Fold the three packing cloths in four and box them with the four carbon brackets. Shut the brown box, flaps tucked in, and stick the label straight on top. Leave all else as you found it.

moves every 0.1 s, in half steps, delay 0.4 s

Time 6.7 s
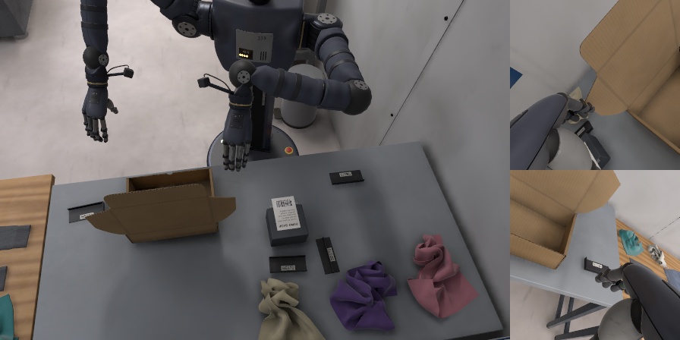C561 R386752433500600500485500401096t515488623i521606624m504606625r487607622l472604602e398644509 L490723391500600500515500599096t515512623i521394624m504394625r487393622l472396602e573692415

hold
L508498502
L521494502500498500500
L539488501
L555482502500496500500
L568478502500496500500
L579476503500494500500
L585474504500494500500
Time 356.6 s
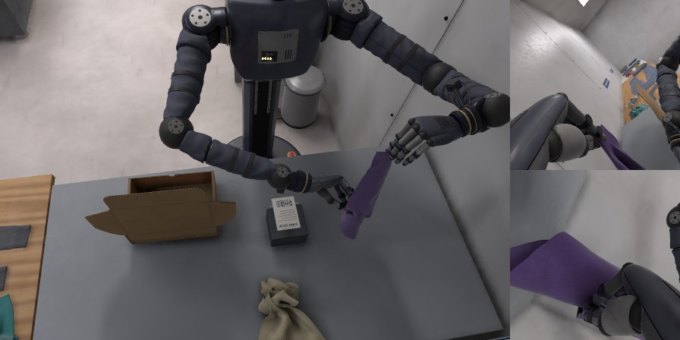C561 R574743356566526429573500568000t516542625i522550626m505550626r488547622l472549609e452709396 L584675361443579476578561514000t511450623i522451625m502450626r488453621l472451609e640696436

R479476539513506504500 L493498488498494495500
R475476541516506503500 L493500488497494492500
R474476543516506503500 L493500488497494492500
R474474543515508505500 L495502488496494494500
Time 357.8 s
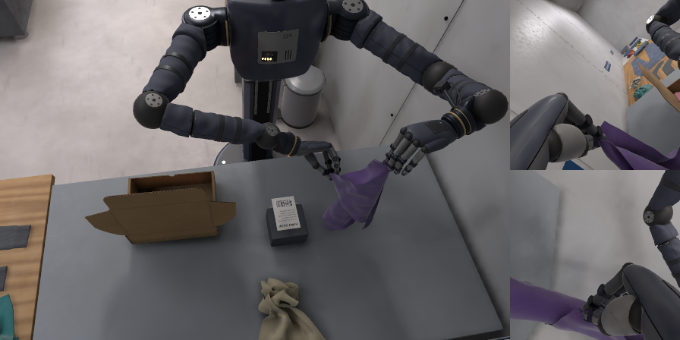C561 R561731378555549432581488557000t516542625i522550626m505550626r488547622l472549609e440685396 L581676354456583467583552520000t511450623i522451625m502449626r488453621l472451609e638693434

R482460538513506504500 L494510490498494495500e502494501
R483458534513506504500 L495510488498494495500e500496500
R486456533514506503500 L495512488498496495500
R489456532514506503500 L495514488496496494500
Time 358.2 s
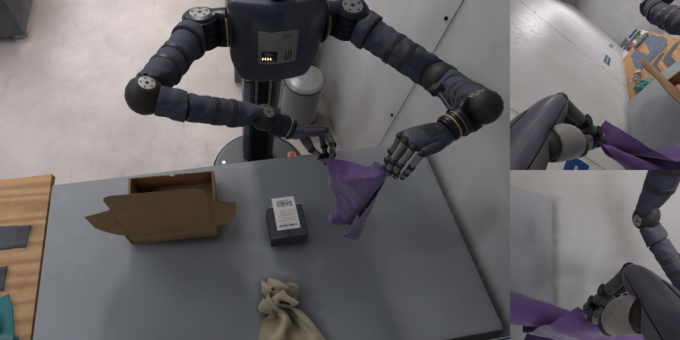C561 R557724386551556435584486553000t516542625i522550626m505550627r488547622l472549609e438674398 L580677351460585464584549522000t511450623i522451625m501449626r488453621l472451609e637692433

R490454531513506504500 L495518488497494492500
R489452528515508505500 L495520488497494492500
R490450526518508504500 L495526487497494492500
R492450521520508505500 L494532486497492492500
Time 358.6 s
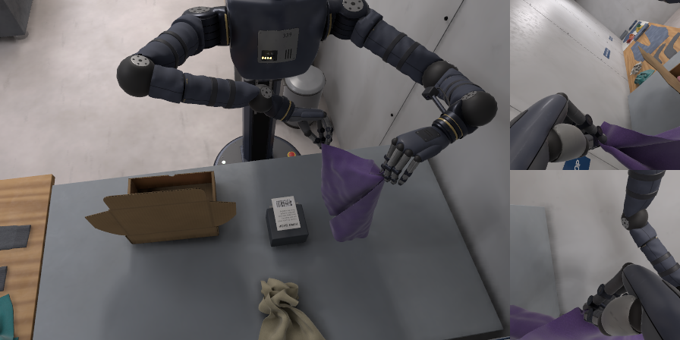C561 R554716393547563438586483548000t516542625i522550626m505550627r488547622l472549609e437661401 L579679349465585462585546524000t511450623i522451625m501449626r488453621l472451609e637691433

R495456515520508505500 L492538485497492492500
R497464510520508505500e520418563 L493540483495492491500
R497474505518508504500 L494540484495494491500
R497482501515508505500 L494536486496494494500
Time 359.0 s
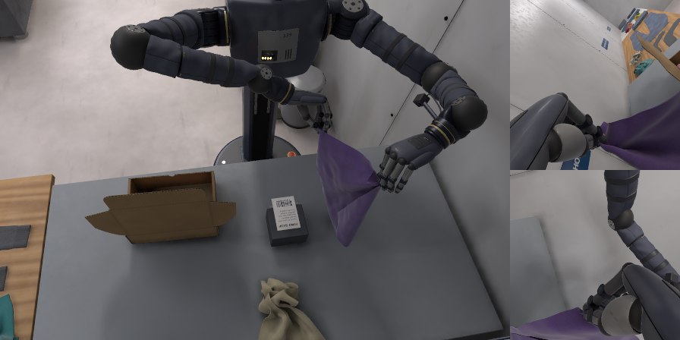C561 R551705400541572445589480540000t516542625i522550626m505550627r488547622l472549609e436646409 L578685346472587459587541527000t511450623i522451625m501449626r488453621l472451609e637692433

R498488499512506503500 L495528491498496495500
R500492500508504502500 L496522494499496497500e502500501
L498512495499498497500
R497498501
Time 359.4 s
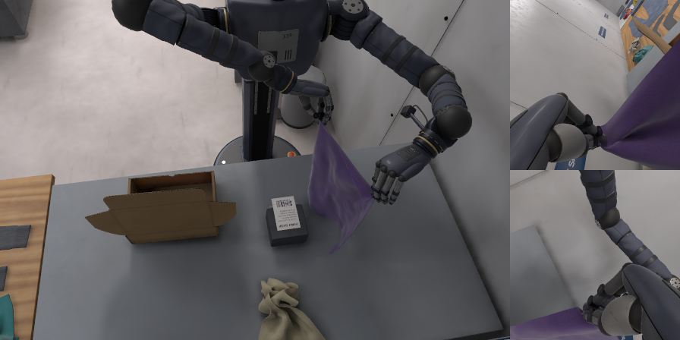C561 R550699402535581453592478532000t516542625i522550626m505550627r488547622l472549609e440630421 L577693342480587455588536531000t511449623i522451625m501449626r488453621l472451609e636695433

L500500500
hold
hold
hold
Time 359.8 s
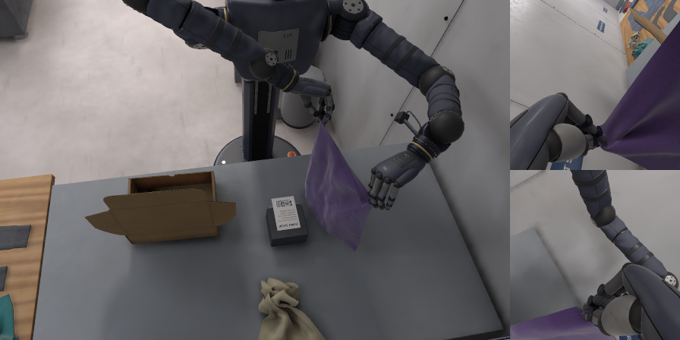C561 R550697402533584456593478529000t516542625i522550626m505550627r488547622l472549609e444623427 L577697341482587454588535532000t511449623i522451625m501449626r488453621l472451609e637696433

hold
hold
hold
hold
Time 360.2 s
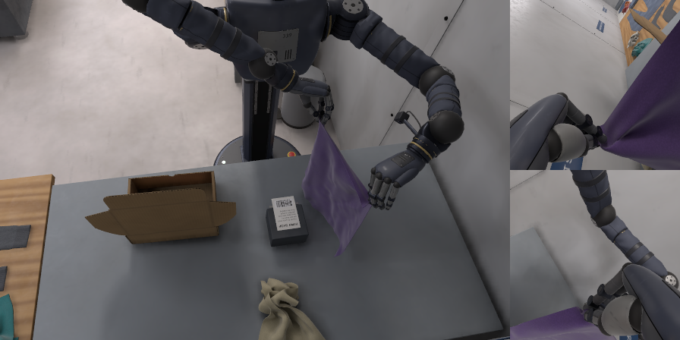C561 R550697402533584456593478529000t516542625i522550626m505550627r488548622l472549609e444623427 L577697341483587454588535532000t511449623i522451625m501449626r488453621l472451609e637696433

hold
hold
hold
hold
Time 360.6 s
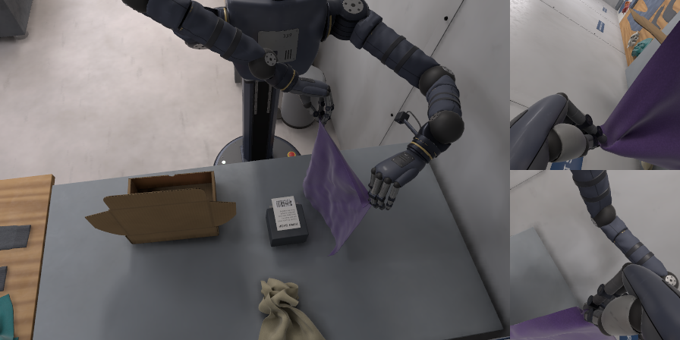C561 R550697402533584456593478529000t516542625i522550626m505550627r488548622l472549609e444623427 L577697341483587454588535532000t511449623i522451625m501449626r488453621l472451609e637696433

hold
hold
hold
hold
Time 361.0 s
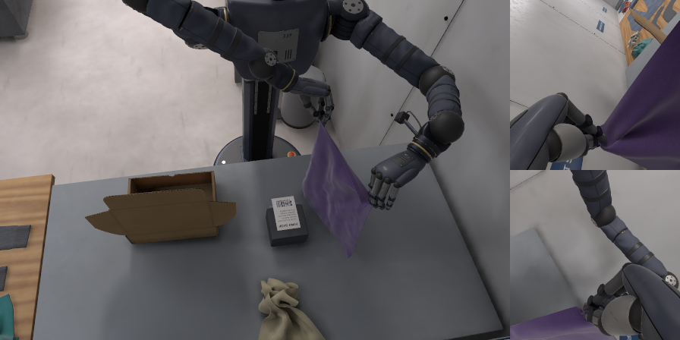C561 R550697402533584456593478529000t516542625i522550626m505550627r488548622l472549609e444623427 L577697341483587454588535532000t511449623i522451625m501449626r488453621l472451609e637696433

hold
hold
hold
hold
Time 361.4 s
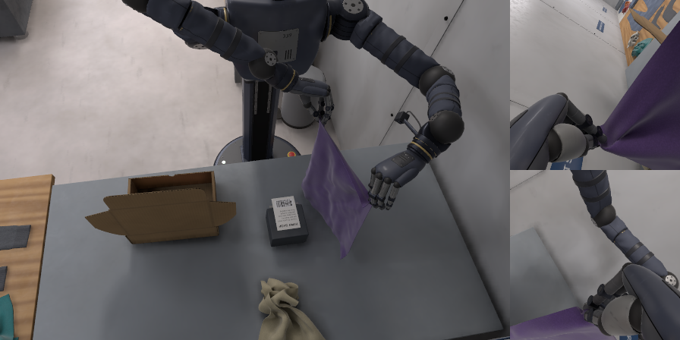C561 R550697402533584456593478529000t516542625i522550626m505550627r488548622l472549609e444623427 L577697341483587454588535532000t511449623i522451625m501449626r488453621l472451609e637696433

hold
hold
hold
hold
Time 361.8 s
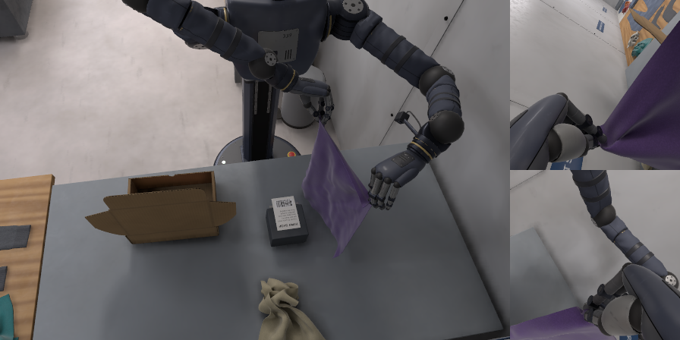C561 R550697402533584456593478529000t516542625i522550626m505550627r488548622l472549609e444623427 L577697341483587454588535532000t511449623i522451625m501449626r488453621l472451609e637696433

hold
hold
hold
hold
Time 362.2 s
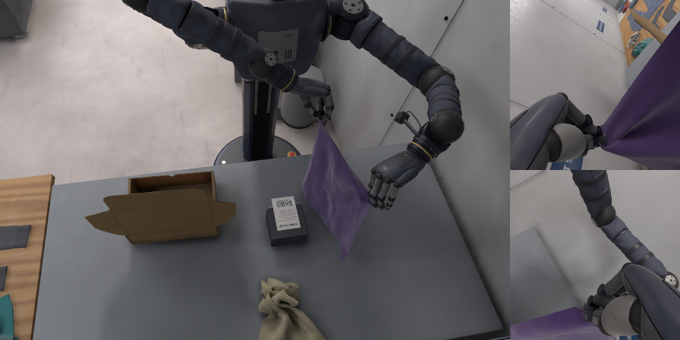C561 R550697402533584456593478529000t516542625i522550626m505550627r488548622l472549609e444623427 L577697341483587454588535532000t511449623i522451625m501449626r488453621l472451609e637696433

hold
hold
hold
hold
hold
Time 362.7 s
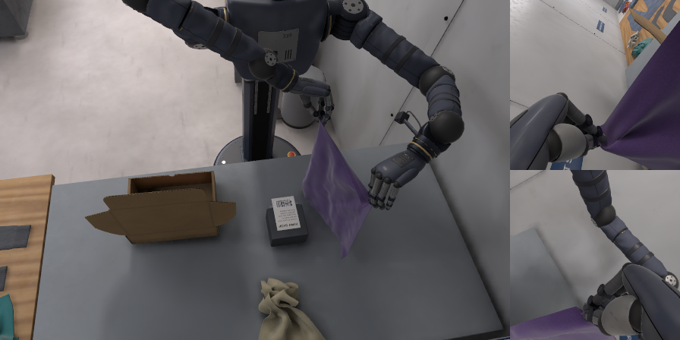C561 R550697402533584456593478529000t516542625i522550626m505550627r488548622l472549609e444623427 L577697341483587454588535532000t511449623i522451625m501449626r488453621l472451609e637696433

hold
hold
hold
hold
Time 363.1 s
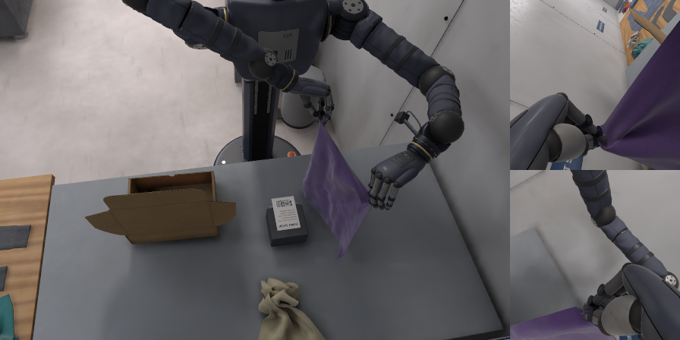C561 R550697402533584456593478529000t516542625i522550626m505550627r488548622l472549609e444623427 L577697341483587454588535532000t511449623i522451625m501449626r488453621l472451609e637696433

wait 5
R500498500 L500502500
R500496500 L500506500501498498500
R500494500502500501500 L500512500503498495500
R499494502 L497516501504498493500
R501492503503500499500 L497518501504496493500
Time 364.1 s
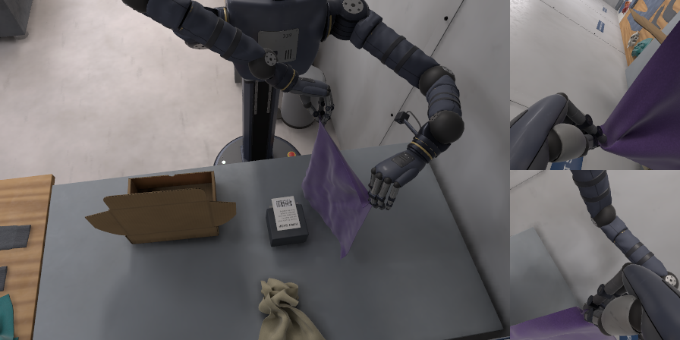C561 R550697402533584456593478529000t516542625i522550626m505550627r488548622l472549609e444623427 L577697341483587454588535532000t511449623i522451625m501449626r488453621l472451609e637696433

R499492502 L497520501504496493500
R498492499502500501500 L497520501504496493500
R500494500502500501500 L498518499504496493500
R501494503502502501500 L500512500503498495500
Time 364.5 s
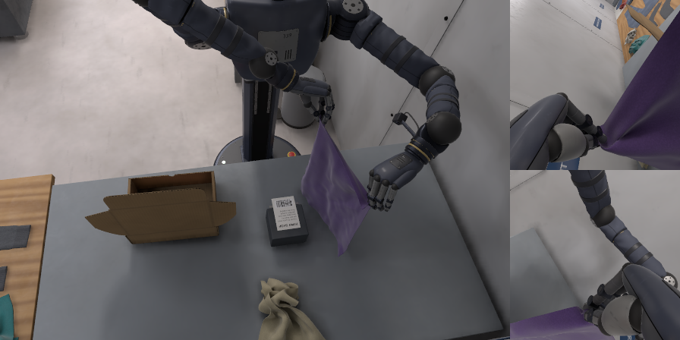C561 R550696402533584457593478529000t516543625i522550626m505550627r488548622l472549609e445621430 L577699341486588456589531534000t511449623i522451625m501449626r488453621l472451609e637696433

L500508500
hold
R498498499
hold
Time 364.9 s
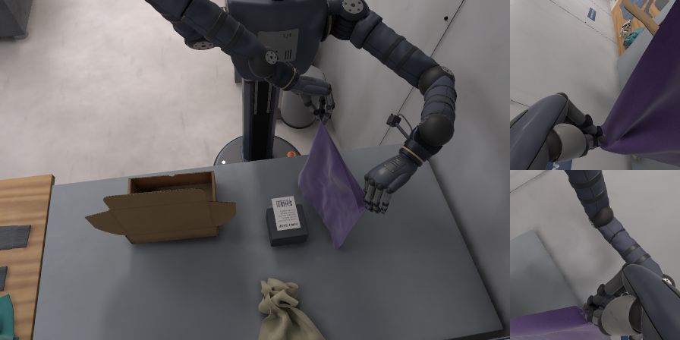C561 R550695402533585458593478528000t516543625i522550626m505551627r488548622l472549609e447618433 L576703341491590457589526537000t511449623i522451625m501449626r488453621l472451609e636696433

hold
hold
hold
hold
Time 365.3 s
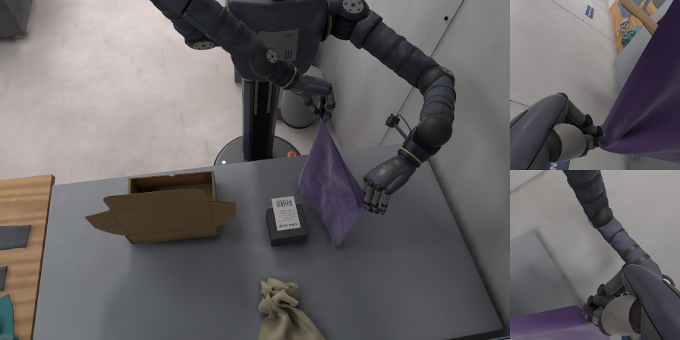C561 R550695402532585459594478527000t516543625i522550626m505551627r488548622l472549609e448617434 L576705341493591458590524537000t511449623i522451625m501449626r488453621l472451609e636696433

L500502500
hold
hold
hold
hold
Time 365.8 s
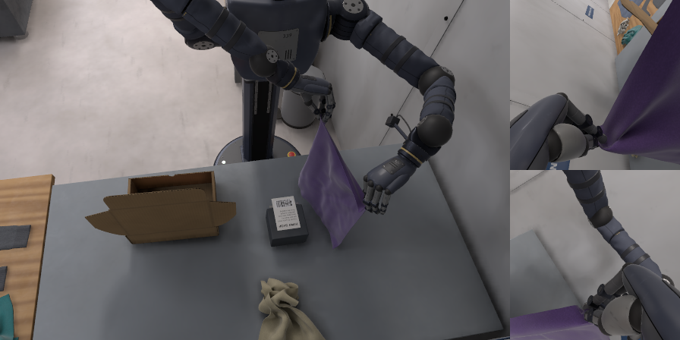C561 R550695402532585459594478528000t516543625i522550626m505551627r488548622l472549609e448617434 L576705341493591458590524537000t511449623i522451625m501449626r488453621l472451609e636696433

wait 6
R541508520 L542506518
R585516539 L585514535
R608522548 L610522543500498500500
R610524547 L611526546e550504571
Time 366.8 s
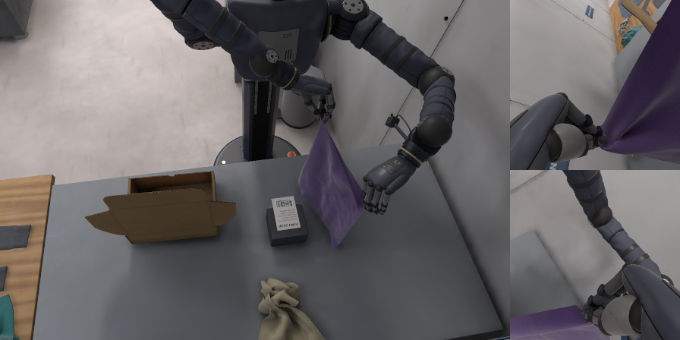C561 R550695402532585459594478528000t516543625i522550626m505551627r488548622l472549609e448617434 L576705342493591458590524537000t511449623i522451625m501449626r488453621l472451609e636696433

R597528543 L598530541
R577530538 L578530536
R553528528t504534482 L554530526
R535526519501498498500 L537526516
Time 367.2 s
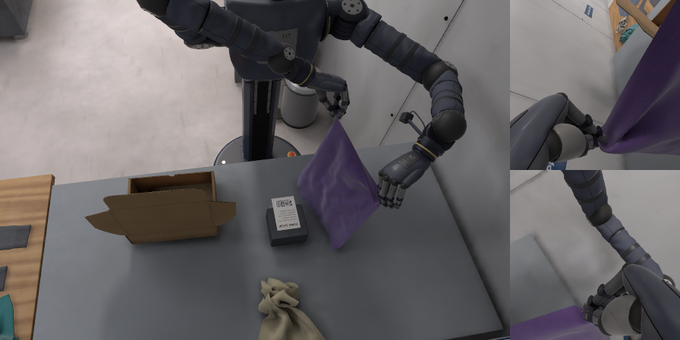C561 R564698408532585459594478527000t516543625i522550626m505551627r488548622l472549609e456624422 L590707347493591458589524538000t511449623i522451625m501449626r488453621l472451609e643698442

R519516511 L521518508
hold
R501500503
hold
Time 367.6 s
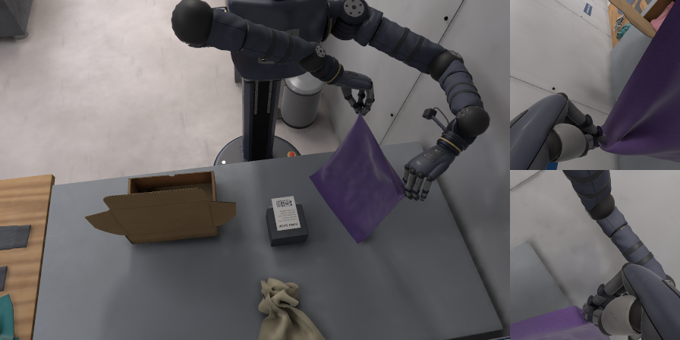C561 R581704415532585459594478527000t515543625i522550626m505551627r488548622l472549609e472633412 L607713355493590458589524538000t511449623i522451625m501449626r488453621l472451609e650700454

L498500499
hold
hold
hold
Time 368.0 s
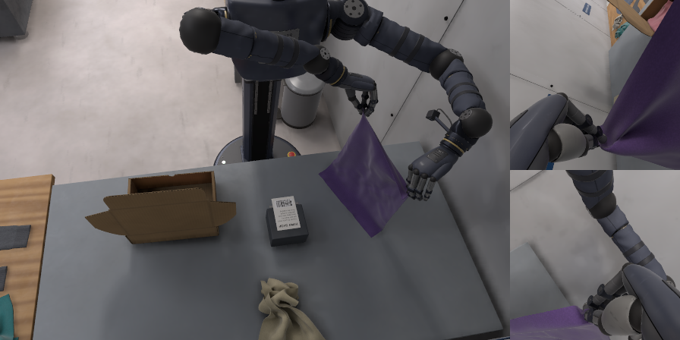C561 R584706416532585459593478528000t515543625i522550626m505551627r488548622l472549609e475636410 L610716356493591458589524538000t511449623i522451625m501449626r488453621l472451609e651701456

hold
hold
hold
hold
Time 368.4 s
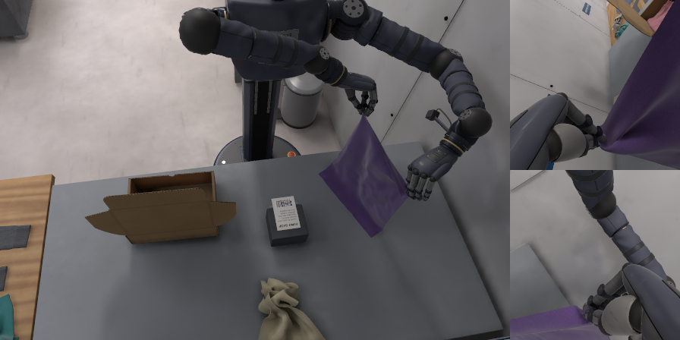C561 R584706416533585459593478528000t515543625i522550626m505551627r488548622l472549609e475636410 L610716356493591458589524538000t511449623i522451625m501449626r488453621l472451609e651701456

hold
hold
hold
hold
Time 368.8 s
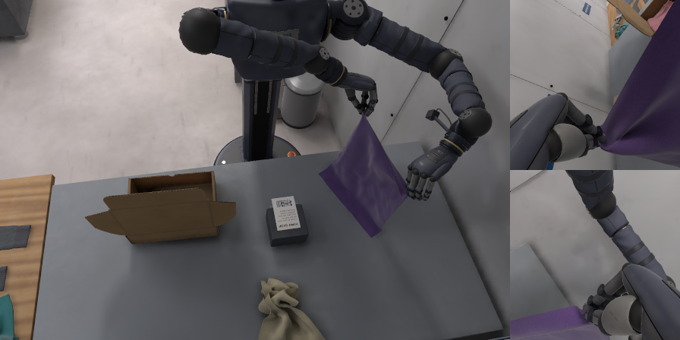C561 R583706416533585459593478528000t515543625i522550626m505551627r488548622l472549609e475636410 L610716356493591458589524538000t511449623i522451625m501449626r488453621l472451609e651701456

hold
hold
hold
hold
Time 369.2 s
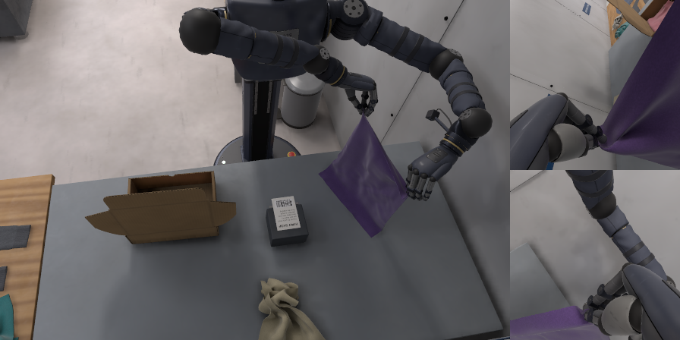C561 R584706416533585459593478528000t515543625i522550626m505551627r488548622l472549609e475636410 L610716356493591458589524538000t511449623i522451625m501449626r488453621l472451609e651701456

R513516506505500498500 L515518505505500498500
R527534513512498495500 L531536510511498496500
R538544514512496493500e531562464 L539544512512496495500
R539546512512496495500e532564467 L539544512513496495500
R535546515512496495500e528566469 L538544514512496497500
R534544517512498493500e524586465 L535544515512498497500
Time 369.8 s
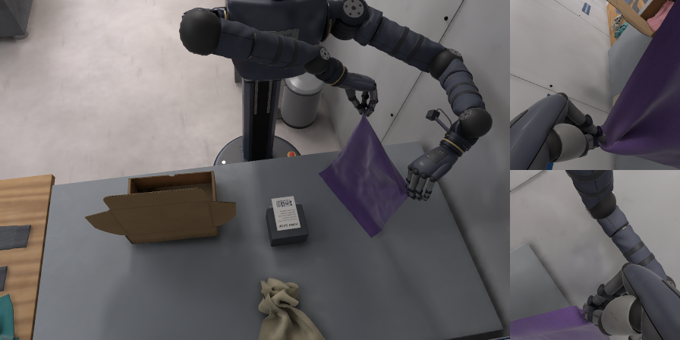C561 R584707417533586461593477528000t515543625i522550626m505551627r488548622l472549609e476638409 L611717356494591460590523538000t511449623i522451625m501449626r488453621l472451609e651701456

R532542516512498493500e519602465 L535542515513498495500
R533544514514496494500e518612469 L534542512512498495500
R536546513514498494500e514612476 L536544513512498495500
R536544513512498493500e516614486 L536544513513498495500
